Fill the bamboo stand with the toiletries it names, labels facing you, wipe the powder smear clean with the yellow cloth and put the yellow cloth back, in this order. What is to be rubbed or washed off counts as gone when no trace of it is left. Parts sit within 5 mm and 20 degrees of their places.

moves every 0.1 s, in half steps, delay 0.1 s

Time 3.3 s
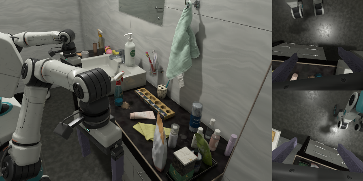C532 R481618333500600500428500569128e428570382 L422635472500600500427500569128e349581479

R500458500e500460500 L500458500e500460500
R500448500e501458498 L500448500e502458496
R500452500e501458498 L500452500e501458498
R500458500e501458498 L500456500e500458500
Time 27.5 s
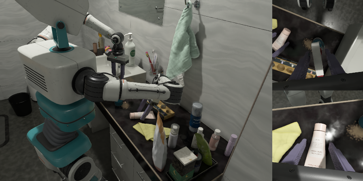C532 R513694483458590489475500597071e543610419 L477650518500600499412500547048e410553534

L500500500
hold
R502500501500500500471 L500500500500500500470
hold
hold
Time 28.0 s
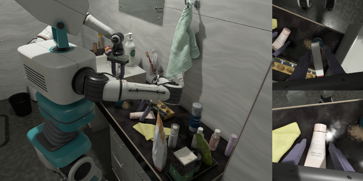C532 R513695483458590489475500597071e543610419 L477650518500600499412500547048e410553534

hold
hold
hold
hold
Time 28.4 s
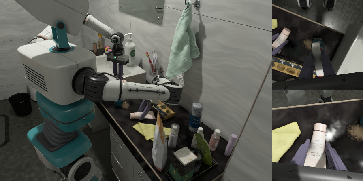C532 R513695483458590489475500597049e543610419 L477650518500600499412500547021e410553534

R500500500500500500492 L500500500500500500496
hold
hold
R499482502501498498500 L500484500
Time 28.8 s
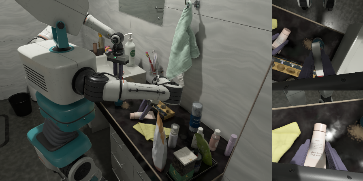C532 R513695483458590489475500597049e543610419 L477650518500600499412500547021e410553534

R501466507502498494500 L499464502
R504458526509498484500e505464504 L498438504
R506460542515496474500 L496420505
R507466551518496468500 L491408516
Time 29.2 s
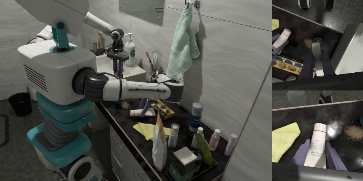C532 R514689486464593492474498597049e543606419 L477643518500600499412500547021e408551534

R506472552520496467500 L483406530e461470494
R508476553518496467500 L474410541e456474497
R508476553518496467500 L468418550e455482503
R510476554518494467500 L463434562e454490511
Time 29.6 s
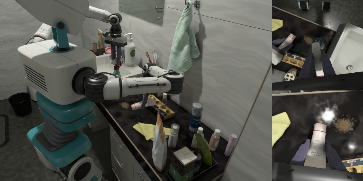C532 R515682499491599506469491595049e543598425 L473621526500600499412500547021e397544533

R509476556517494466500 L456452573e453498515
R509478556515496465500 L450474581e450506520
R509476556516496463500 L448488587e451512523
R506476557517496464500 L450494581
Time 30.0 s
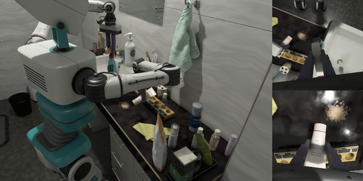C532 R517677511517597519462488592049e539593435 L462612542500600499412501547021e386545537

R507476555516496468500 L454498572
R507480544512498472500 L467500553
R506486533509498478500 L479500535
R503492519 L490500518
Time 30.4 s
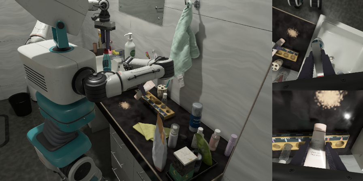C532 R518673521536589529458488590049e535592442 L454611555500600499412501547021e381548540

R502496505502500496500
hold
R498500499 L501498498
hold
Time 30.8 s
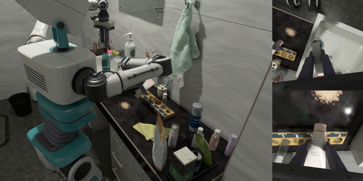C532 R519672524541586531457488589049e533591445 L453611557500600499412500547021e380549541

hold
hold
L501498498
hold
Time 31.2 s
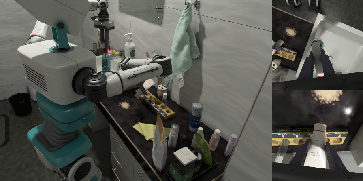C532 R519672524541586531457488589049e533591445 L453611557500600499412500547021e380549541

hold
hold
R502494512504500491500
R504488528505500483500
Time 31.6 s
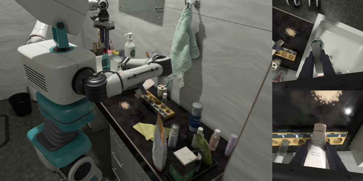C532 R519672524541586531457488589049e533591446 L453611557500600499412500547021e380548541

R505484544509498473500
R508480553511498468500
R507480555513498464500
R506482557513498464500
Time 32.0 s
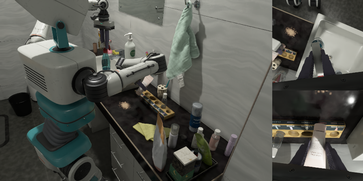C532 R520668534558573537454491588049e524592456 L453611557500600499412500547021e380548541

R506484557513498464500
R506484557510500465500
R506488559510500465500
R504490556510498465500
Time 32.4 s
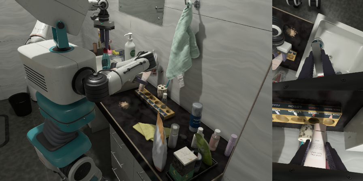C532 R522665547574551543452496588049e511596467 L453611557500600499412500547021e380548541

R504500543509498473500
R501506529505500483500
R501506513
R500502504501500498500
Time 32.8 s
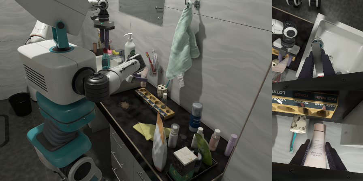C532 R522665555582535545451500587049e502602472 L453611557500600499412500547021e380548541

hold
hold
R499516497
R499532497
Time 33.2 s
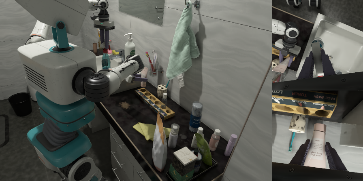C532 R522665555582534545452500587049e502602472 L453611557500600499412500547021e380548541

R500540500
R500540500
R498536499
R498532499
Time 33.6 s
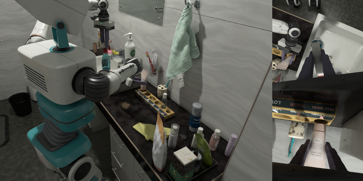C532 R522674555582534545452500588049e500609472 L453611557500600499412500547021e380549541

R500528500
R500522500500500500513
R500512500
hold
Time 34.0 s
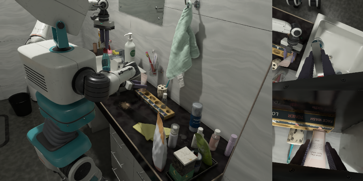C532 R522679555582534545452500588049e498612473 L453611557500600499412500547021e380548541

R500502500
hold
hold
R486488492
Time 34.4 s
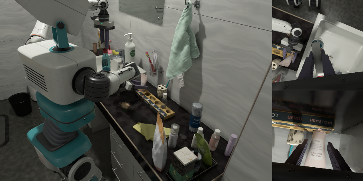C532 R522680555582534545452500588062e498612472 L453611557500600499412500547021e380549541

R472478484
R465470479
R468470473499500502500
R485474459496500509500
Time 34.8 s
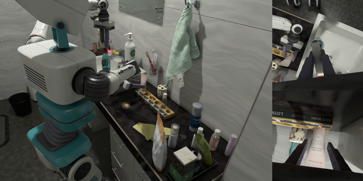C532 R516675551582535546451500587062e500607473 L453611557500600499412500547021e380549541

R507480442495500517500
R529484426491502527500
R542488411488502534500
R546490407486502538500e603452411
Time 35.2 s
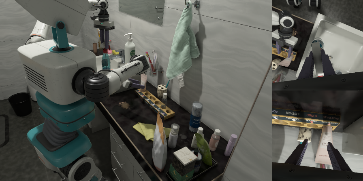C532 R518671540577547544451498587062e512599467 L453611557500600499412500547021e380549541

R549490405484504537500e596460397
R551490406484504537500
R549492405484502537500
R549490405485502535500
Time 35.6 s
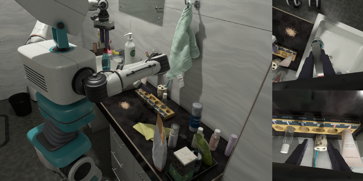C532 R529668517558573536454494589062e537587438 L453611557500600499412500547021e380549541

R547490405485504535503
R546490407484504537500
R546490407484504537500
R546490407484504537500
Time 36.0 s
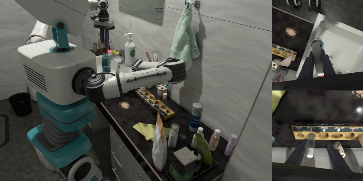C532 R540666496537589526458492590062e545584410 L453611557500600499412500547021e380549541

R546490407483504534500
R545490408483504534500
R545488408483504536500
R544488406483502536500e492504447
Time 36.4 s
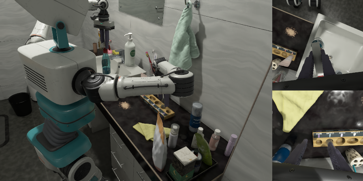C532 R550663476512598514463491592065e544586391 L453611557500600499412500547021e380549541

R542488405483502534500e493502465
R540490406482504533500
R537492407481504535500
R532494409482502533500
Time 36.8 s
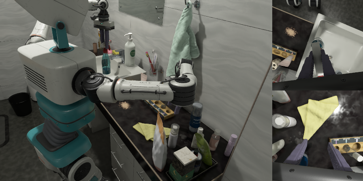C532 R559661455485599501467494594065e543587384 L453611557500600499412500547021e380549541

R523500410482502533500
R513508412482504532500
R504514419483504530500
R497518440489502521500
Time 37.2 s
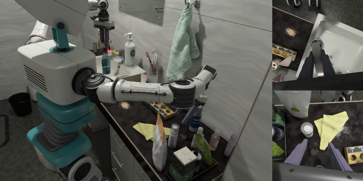C532 R564661438463592491470497595065e544589385 L453611557500600499412500547021e380549541

R493520465493500512500
R494514484496500505500
hold
R500500500
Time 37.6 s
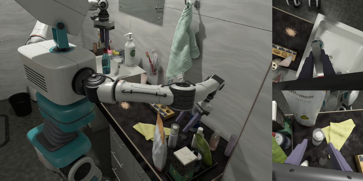C532 R563665429452587486471499596065e544592385 L453611557500600499412500547021e380549541

hold
R498502499
R493512497
R485526494
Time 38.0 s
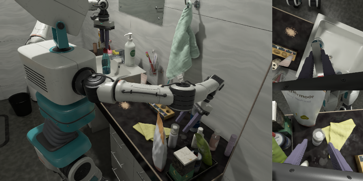C532 R562665429452587486471500596065e544592385 L453611557500600499412500547021e380549541

R477538492497502501500e498506490
R473546491e497506488
R473546491500500500500e495506485
R477542492
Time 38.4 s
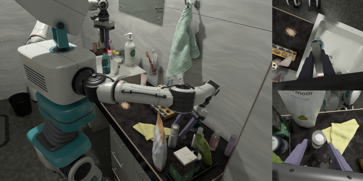C532 R557674427452586485472501596065e543594382 L453611557500600499412500547021e380548541

R481534494
R484526496
R492514499
hold
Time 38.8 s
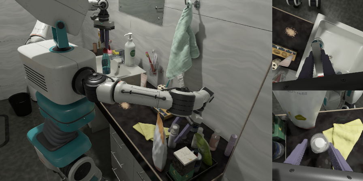C532 R554681426452587485472501596065e543595381 L453611557500600499412500547021e380548541

R500500500
R500500500500500500474
hold
hold
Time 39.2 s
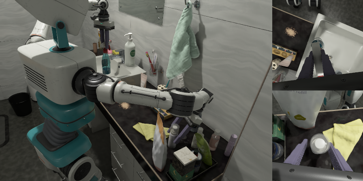C532 R554681426452587485472501596065e543595381 L453611557500600499412500547021e380548541

hold
hold
hold
hold
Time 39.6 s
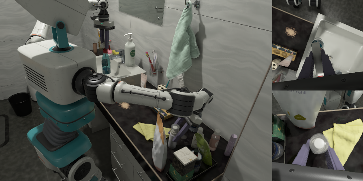C532 R554681426452587485472501596042e543595381 L453611557500600499412500547021e380548541

R500500500500500500496
hold
hold
R498484504500502500500
R499466508499506497500
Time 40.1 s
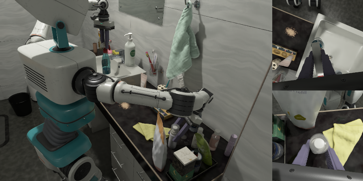C532 R553681426452586485472501596042e543595380 L453611557500600499412500547021e380548541

R495458522495516491500
R492460535490528487500
R490466544489532485500
R489472545491534485500
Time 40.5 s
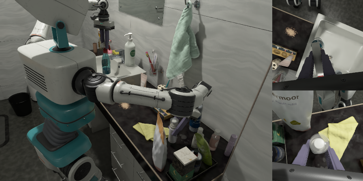C532 R552672432457589488487507599042e542592379 L453611557500600499412500547021e380548541

R488476545493534486500
R489480545493534486500
R489482545493536486500
R489486545493536486500
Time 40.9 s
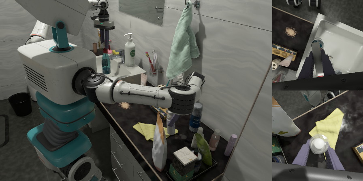C532 R550667442465593493514513598042e542590380 L453611557500600499412500547021e380548541

R489488545495536487500
R489490545497536488500e503486514
R489490545497536488500e503486514
R490490544497536488500e503484519
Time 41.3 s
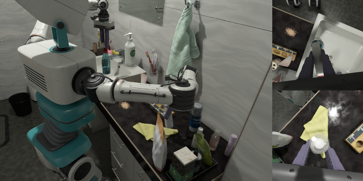C532 R547665452473596497542514590042e543588383 L453611557500600499412500547021e380548541

R490494544498536488500e503488519
R490494544498538488500
R492494544500538489500
R492494544500538489500
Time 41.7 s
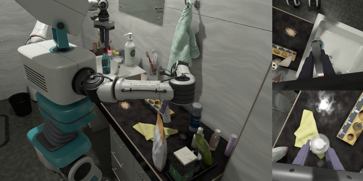C532 R545664460481598501563511576042e544586387 L453611557500600499412500547021e380549541

R493496543502538490500
R492496544502536490500
R493496543502536490500
R493496543504538491500
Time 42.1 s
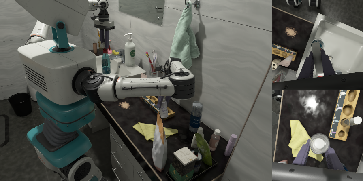C532 R543663471491599507585504553042e544583394 L453611557500600499412500547021e380549541

R492496544506538492500
R493496543506538492500e499484532
R495496543506538492500
R495498543508536492500
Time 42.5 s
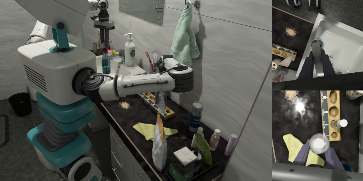C532 R542662481500599511597497526042e544580400 L453611557500600499412500547021e380549541

R493498543509536493500
R493498543509538493500
R493498543509538493500
R495498543510536496500
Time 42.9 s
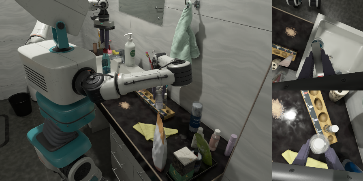C532 R540662489509598516600491501042e544579406 L453611557500600499412500547021e380549541

R495498542512536497500
R498498540513536495500
R499500539513536495500e492490540
R501500539513536495500
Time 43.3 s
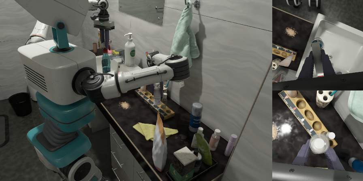C532 R539662500518596521595489470042e543577416 L453611557500600499412500547021e380549541

R506500537515536495500
R509500536515536495500
R512500533517536496500
R515500532517534496500
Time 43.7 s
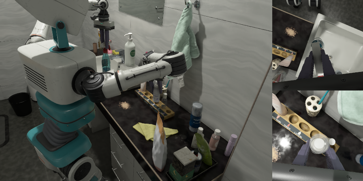C532 R541662508528593525582490444042e541577423 L453611557500600499412500547021e380549541

R520502530517534496500
R522506529517534496500
R520510524517526496500
R517512516512520497500
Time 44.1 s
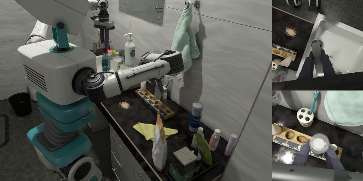C532 R544663514536589528567496426042e540579427 L453611557500600499412500547021e380549541

R510508507
R504502502503502499500
hold
R501500498500500500500
